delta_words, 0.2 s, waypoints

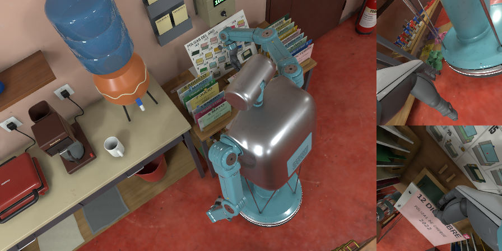R 63 1482 1157, 54 25 -81, -19 97 17, 0, tips 18 49 120, 22 63 127, 4 62 127. L -130 1921 454, -2 99 -14, -14 -14 -98, 96, tips 15 12 123, 21 -106 124, 4 -106 125. Base. Camera 2327, -15 87 48, 99 17 0

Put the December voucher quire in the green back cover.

R down 8 tipaway 0t501511494i500492498m500497499 L near 1 tipaway 0t500500500 B500500500
